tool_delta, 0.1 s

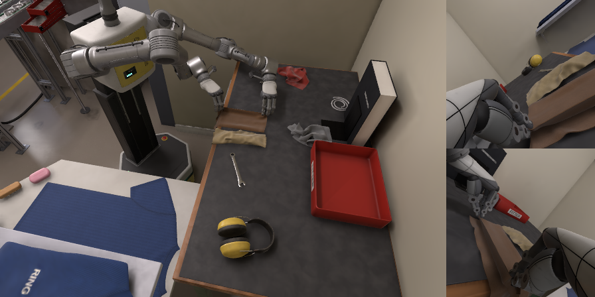R -21 868 946, 22 92 -32, 51 -39 -77, 0, tips 18 46 135, 26 53 135, 6 50 135, -11 52 131. L 198 869 911, 0 90 -44, 2 44 90, 0, tips 18 -45 135, 28 -52 135, 6 -52 136, -11 -52 132. Base. Camera 1820, -1 78 62, 100 1 0

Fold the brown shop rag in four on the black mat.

R500497499t500500499i498503500m501506500r500506500 L499503499500500500501t500500499i497496500m500495499r500494500 B500500500
